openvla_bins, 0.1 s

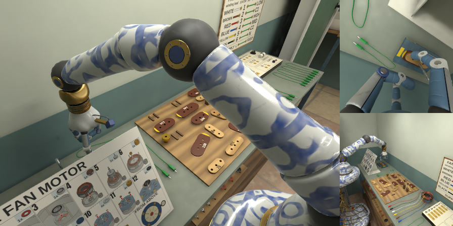R -256 98 638, -2 76 65, -75 42 -51, 62, tips 0 28 102, 38 22 147, -38 22 147. Base. Camera 632, 0 -76 -65

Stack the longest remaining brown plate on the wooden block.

140 118 133 127 144 144 112 128 128 128 128 128 128 128 128 128 128 128 128
